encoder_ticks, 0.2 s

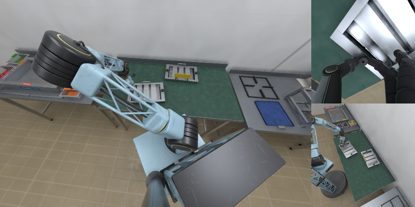R joints -51 50 -51 113 55 46 129, 648 128 64, -1 1 -100, -95 -30 0, 20, tips 0 -22 175, 30 95 176, 0 21 177, -30 94 176. Torso joints 552. Base. Camera 1 174 837, 46 -23 -86, -44 -90 0
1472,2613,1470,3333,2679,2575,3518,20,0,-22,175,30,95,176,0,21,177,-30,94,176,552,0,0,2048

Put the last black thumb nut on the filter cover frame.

1437,2646,1418,3337,2732,2610,3761,6,0,-10,171,30,95,177,0,2,170,-30,95,176,551,0,0,2048
